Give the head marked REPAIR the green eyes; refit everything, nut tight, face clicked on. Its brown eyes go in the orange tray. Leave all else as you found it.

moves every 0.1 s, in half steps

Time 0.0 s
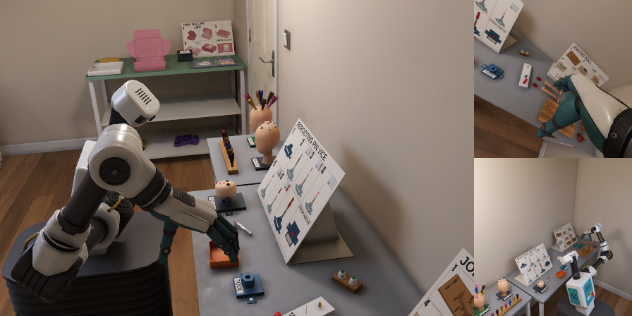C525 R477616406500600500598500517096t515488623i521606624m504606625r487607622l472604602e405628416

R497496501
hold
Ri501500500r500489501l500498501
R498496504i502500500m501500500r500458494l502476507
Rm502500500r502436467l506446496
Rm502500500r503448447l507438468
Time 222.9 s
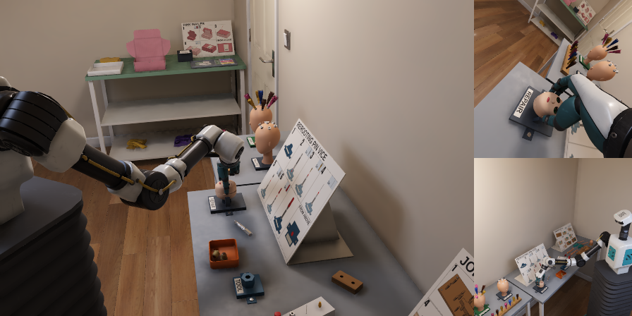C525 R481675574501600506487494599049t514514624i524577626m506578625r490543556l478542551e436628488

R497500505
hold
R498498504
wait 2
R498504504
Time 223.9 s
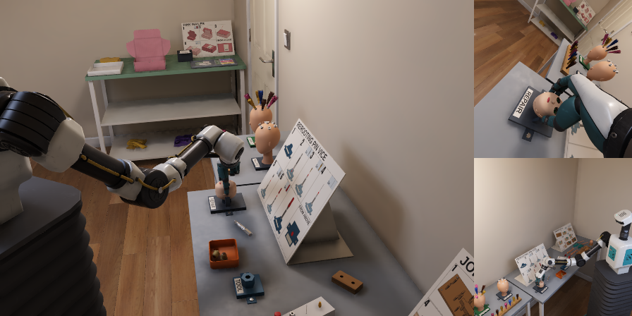C525 R481676575501600506487494599049t515513624i524576625m506577625r490543556l478542551e436627488

R496534500t508563468m499469487
R496534500
hold
R496532498
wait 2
R496536498
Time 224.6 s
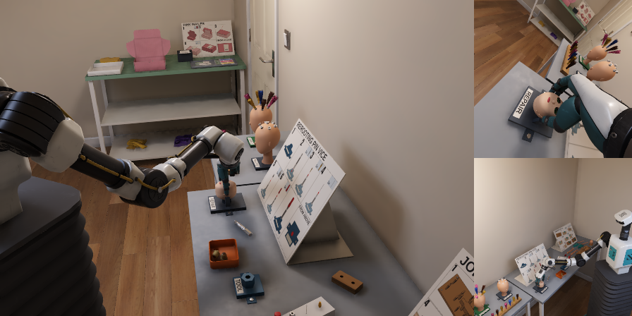C525 R481676575501600507487493599049t515512623i524575625m506576625r490543556l478542551e436627489

R496540498
R496540498
hold
R496538498
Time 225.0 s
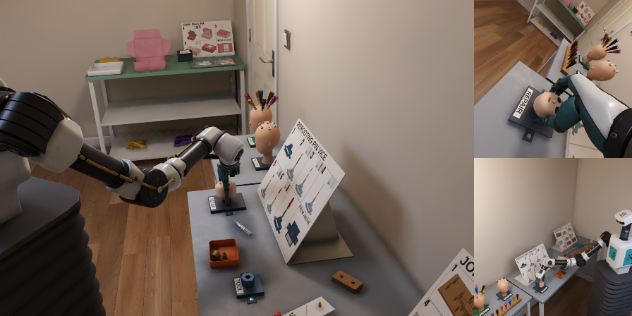C525 R481676575501600507487493599049t515512623i524575625m506576624r490543556l478542551e436627489

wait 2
R496526498
R496516498
R496506498
R496496498
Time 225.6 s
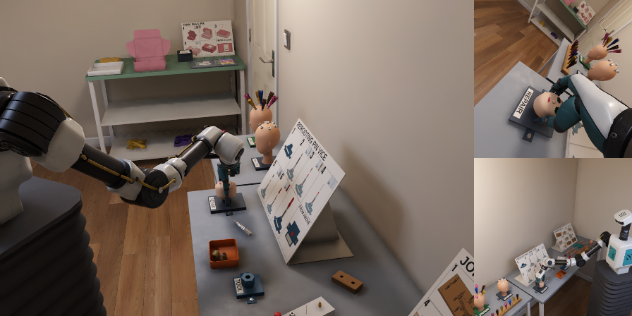C525 R481676575501600506487494599049t515512623i524575625m506576624r490543556l478542551e436627488

R496488498
R496482498
R496480498
hold
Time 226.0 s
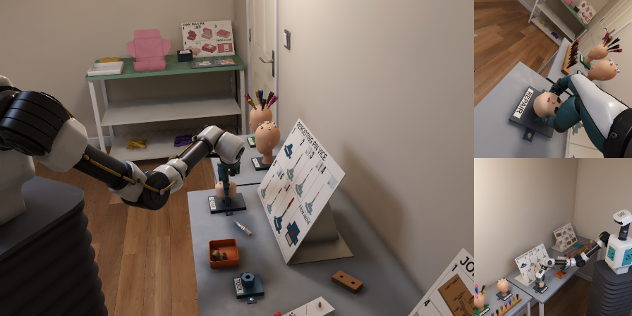C525 R481676575500600505487495599049t515512623i524576625m506577625r490543556l478542551e436628487

hold
R495494497
R495494497500500500500
hold
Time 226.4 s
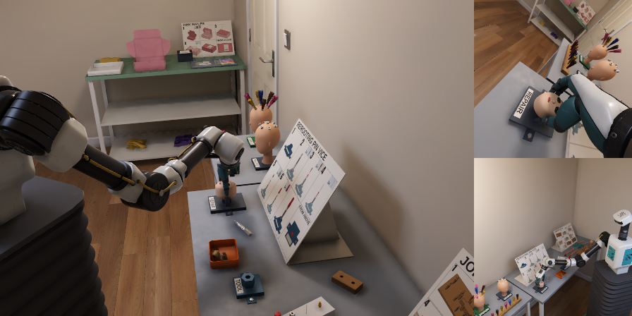C525 R481676575500600506487494599049t514513623i524576625m506577625r490543556l478542551e435628487

Rt509562470i497468489
R496496498500500500500
hold
hold
R496496498
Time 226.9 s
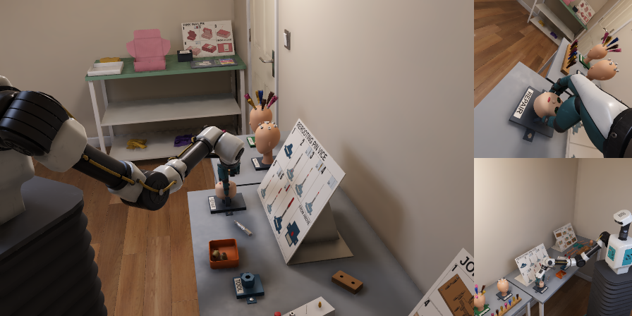C525 R481676575500600506488494599049t514512623i524576625m506577625r490543556l478542551e436628487

hold
R496496498500500500500
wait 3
Rt504542488i498480495m499480493
Rt501508500i500497500m500496500
Rt500498500i500502500m500501500
Rt500497499i500504500m500504500
Rt500492499i500508500m500508500r500499501l500499501
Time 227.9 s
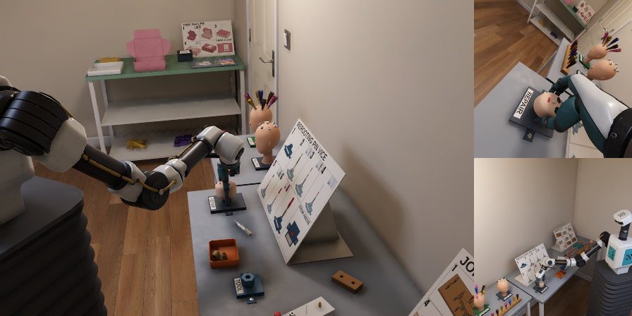C525 R481676575500600506488494599053t514510624i524578625m506578625r490543556l478542551e436628487

R498496499t501485499i499519499m500519499r500498504l501498504
Rt501489501i500514500m500515500r500499504l500499503
Rt501497501i500507500m500506500r500499507l501498505
Rt500503501i500499500l500500503
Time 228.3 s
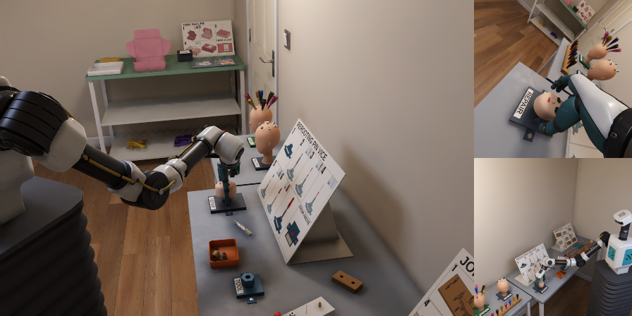C525 R481676575500600506488494599083t515497624i524594625m506595625r490541561l478541555e436628488

Rr500499505l500500503
R496486498t500502500r500500502l500500502
R497462496501498498500r500500502
R497438496
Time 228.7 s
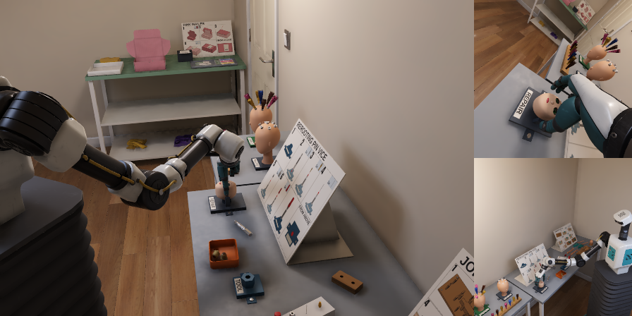C525 R481673575500600506487494599077t515501624i524592625m506593626r490540565l478540558e436628487

R496420498l501500501
R490414497
R481408497
R473412496l500499501
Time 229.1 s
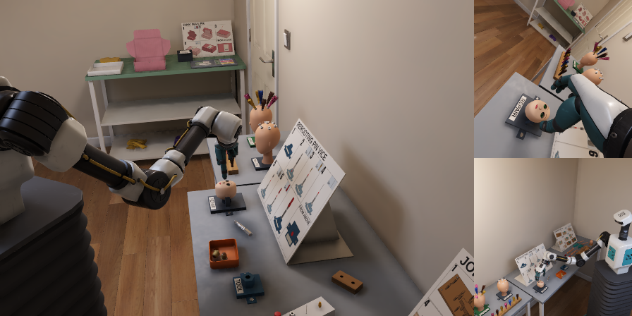C525 R480657574501600506487494599076t515501624i524592625m506593626r490540566l479540559e436627488

R471416495
R472430493
R478446496
R486464497
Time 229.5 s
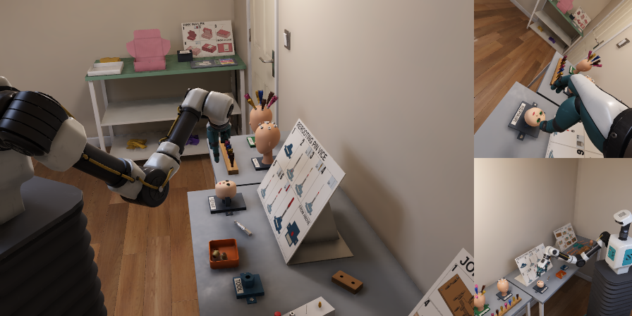C525 R475643573501600507487494599076t515501624i524592625m506593626r490540566l478539560e435627490

R492482498
hold
hold
R497496501
hold
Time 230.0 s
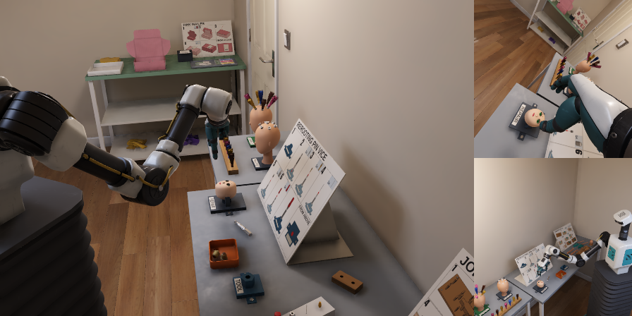C525 R474640573500600506487494599076t515501624i524592625m506593626r490540566l478539560e435626490

hold
hold
hold
hold
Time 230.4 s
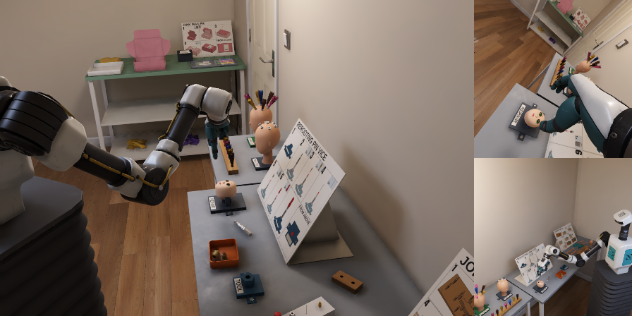C525 R474640573500600506487494599076t515501624i524592625m506593626r490540566l478539560e435626490

hold
hold
hold
hold
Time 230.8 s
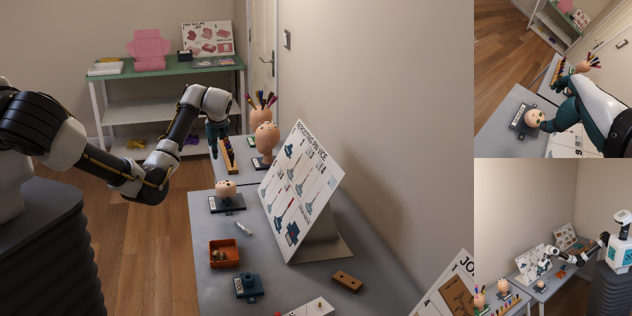C525 R474640573500600506487494599076t515501624i524592625m506593626r490540566l478539560e435626490

done
